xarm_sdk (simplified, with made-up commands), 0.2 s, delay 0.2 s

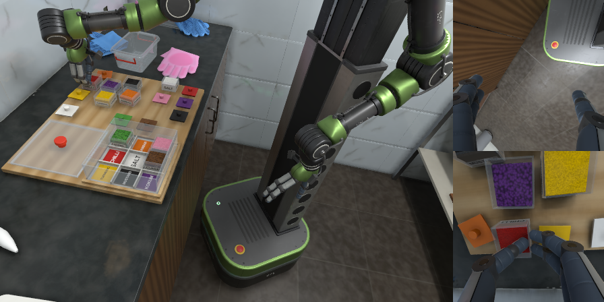R 631 -360 922, -4 -6 -100, 53 84 -7, 1, tips 0 -8 145, 12 9 147, -12 10 147. L 122 222 787, 38 0 -93, -93 0 -38, 126, tips 0 75 145, 12 -74 147, -12 -74 147. Base. Camera 597 633 1537, -35 -61 -71, -91 39 12
right.set_servo_cartesian([630.5, -360.5, 921.9, -175.8, 0.1, 147.6])
right.set_gripper_position(7)
right.move_thumb(0.0, -8.4, 145.3)
right.move_index(11.5, 9.5, 146.8)
right.move_middle(-11.5, 9.9, 147.1)
left.set_servo_cartesian([121.7, 221.9, 786.9, -157.9, 0.1, -89.9])
left.set_gripper_position(850)
left.move_thumb(0.0, 75.2, 145.4)
left.move_index(11.5, -74.1, 146.5)
left.move_middle(-11.5, -74.1, 146.5)
base.move(0.0, 0.0, 0.0)

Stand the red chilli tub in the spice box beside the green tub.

right.set_servo_cartesian([631.1, -356.3, 944.2, -175.9, -0.1, 150.1])
right.set_gripper_position(0)
right.move_thumb(0.0, 5.7, 137.7)
right.move_index(11.5, -6.6, 140.9)
right.move_middle(-11.5, -5.2, 140.8)
left.set_servo_cartesian([122.4, 221.7, 787.0, -157.9, 0.1, -89.9])
base.move(0.0, -0.2, 0.0)
